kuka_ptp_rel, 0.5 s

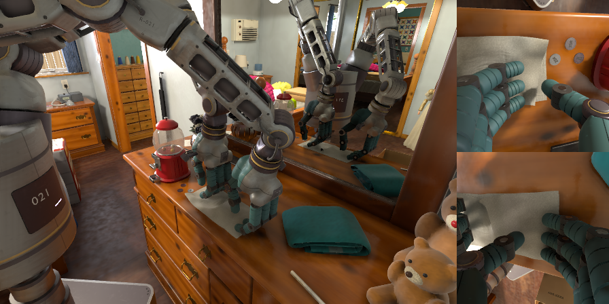R joints -24 79 -28 62 31 60 42, 742 100 37, -24 25 -94, 67 -66 -34, 30, tips 0 -30 232, 37 28 235, 0 28 235, -37 28 235. L joints 13 53 9 103 -56 46 -3, 599 268 38, -17 15 -97, -69 69 22, 30, tips 0 31 232, 37 -28 235, 0 -27 235, -37 -28 234. Torso joints 227. Camera 748 -548 562, -7 90 -42, 100 7 -1

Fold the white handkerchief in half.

R: PTP_REL {A1 -0.01, A2 0.05, A3 0.01, A4 -0.09, A5 -0.02, A6 0.04, A7 0.03}
R: GRIP(35.8)
R: SET_index({index_x 0.0, index_y -0.4, index_z -1.2})
R: SET_middle({middle_x 0.0, middle_y 0.1, middle_z -0.9})
L: PTP_REL {A1 0.76, A2 -1.04, A3 -0.97, A4 2.14, A5 -0.98, A6 -1.62, A7 0.27}
L: GRIP(29.6)
